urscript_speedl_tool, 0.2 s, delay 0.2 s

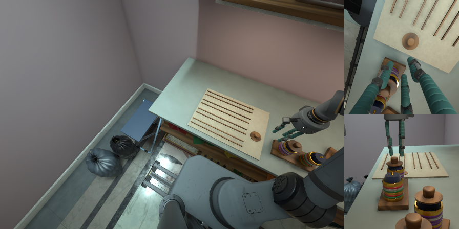R 575 656 243, 0 100 -1, -62 1 78, 42. Base. Camera 788, 0 87 49, 100 0 0

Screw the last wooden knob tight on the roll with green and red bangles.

speedl(in_tool([-0.006, 0.095, 0.098, 0.02, -0.04, -1.75]), a=5)
rq_move(170)
set_base([0.000, 0.000, 0.00])
